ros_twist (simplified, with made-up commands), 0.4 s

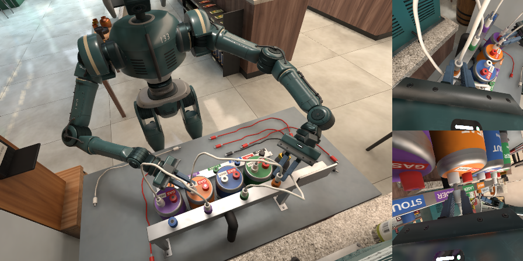R 562 -14 214, 61 69 -39, -75 66 1, 16. L 660 262 283, 35 -72 -60, -90 -43 -1, 16. Base. Camera 868 -19 868, -63 12 -76, 30 95 -10

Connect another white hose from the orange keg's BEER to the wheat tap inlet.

right_twist: {linear: {x: 0.001, y: 0.003, z: -0.025}, angular: {x: 0.00, y: 0.00, z: 0.00}}
right_gripper: {position: 0.000}
left_twist: {linear: {x: 0.000, y: 0.000, z: -0.026}, angular: {x: 0.00, y: 0.00, z: 0.00}}
left_gripper: {position: 0.000}
cmd_vel: {linear: {x: 0.000, y: 0.000}, angular: {z: 0.000}}
